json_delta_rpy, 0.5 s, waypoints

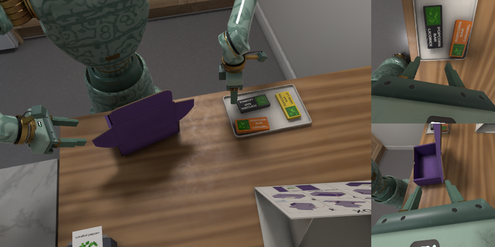R 570 -179 182, -4 73 -69, 100 9 4, 60. L 570 312 91, 10 7 -99, 90 -43 6, 62. Base. Camera 1046 -54 876, -47 19 -86, 40 92 -2

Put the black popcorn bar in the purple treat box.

{"right": {"position": {"x": 24.3, "y": 9.6, "z": 13.8}, "rotation": {"roll": 8.2, "pitch": 2.5, "yaw": -1.6}}, "left": {"position": {"x": 23.1, "y": 59.8, "z": -19.8}, "rotation": {"roll": -4.5, "pitch": 6.3, "yaw": 17.5}, "grip": 0.61}, "base": {"forward": 0.0, "left": 0.1, "turn_left": 0.0}}
